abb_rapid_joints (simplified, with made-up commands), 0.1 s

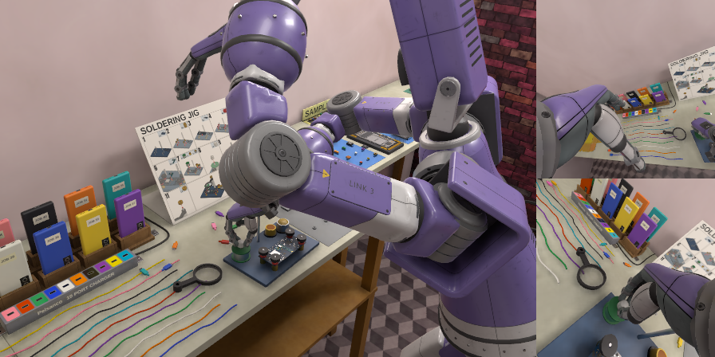R joints 95 36 -102 109 30 -70 90, 499 -79 63, 0 0 -100, 100 -1 0, 10, tips 15 34 124, 23 59 125, 6 60 125, -10 42 56. L joints 138 34 -63 98 -97 111 -120, 464 111 541, 0 0 -100, -100 0 0, 96, tips 15 12 123, 21 -106 124, 4 -106 125, -13 -107 122. Torso joints 464. Base. Camera 111 870 877, 27 -81 -52, -94 -34 3
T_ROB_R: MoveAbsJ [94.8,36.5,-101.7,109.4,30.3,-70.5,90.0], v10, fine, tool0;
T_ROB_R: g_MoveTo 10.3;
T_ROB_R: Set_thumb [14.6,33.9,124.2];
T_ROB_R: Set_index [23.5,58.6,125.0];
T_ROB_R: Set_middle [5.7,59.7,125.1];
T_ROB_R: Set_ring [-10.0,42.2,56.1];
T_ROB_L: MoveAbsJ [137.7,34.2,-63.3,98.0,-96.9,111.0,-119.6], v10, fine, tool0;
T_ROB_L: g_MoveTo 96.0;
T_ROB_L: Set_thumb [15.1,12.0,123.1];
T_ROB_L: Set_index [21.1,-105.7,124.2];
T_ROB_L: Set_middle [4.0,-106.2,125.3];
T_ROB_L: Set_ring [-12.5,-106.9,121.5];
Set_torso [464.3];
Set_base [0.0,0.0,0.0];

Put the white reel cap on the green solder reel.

T_ROB_R: MoveAbsJ [94.3,36.3,-101.9,109.0,29.7,-70.2,90.2], v30, fine, tool0;
T_ROB_R: g_MoveTo 0.0;
T_ROB_R: Set_thumb [16.0,42.3,121.8];
T_ROB_R: Set_index [22.6,54.1,123.6];
T_ROB_R: Set_middle [5.6,56.6,123.0];
T_ROB_R: Set_ring [-10.0,42.2,56.0];
